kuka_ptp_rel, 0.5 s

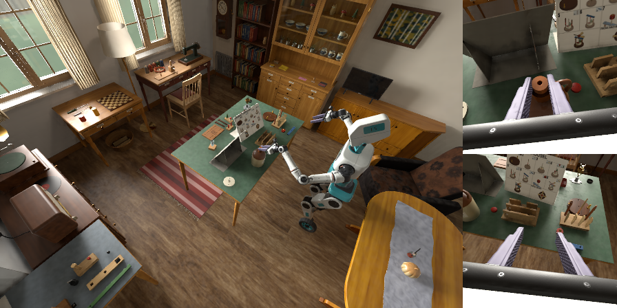R joints 99 50 -54 123 -107 103 59, 493 -203 413, 75 7 -66, 9 -100 0, 66. L joints 67 37 -47 75 -135 60 20, 759 284 229, 80 -9 -60, -11 -99 0, 31. Torso joints 328. Base. Camera 307 1494 1589, 35 -54 -76, -80 -60 6

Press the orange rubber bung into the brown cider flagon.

R: PTP_REL {A1 0.06, A2 0.20, A3 0.18, A4 0.30, A5 0.19, A6 0.08, A7 0.13}
L: PTP_REL {A1 0.01, A2 0.90, A3 0.65, A4 2.12, A5 -0.65, A6 -0.46, A7 1.04}
L: GRIP(54.7)
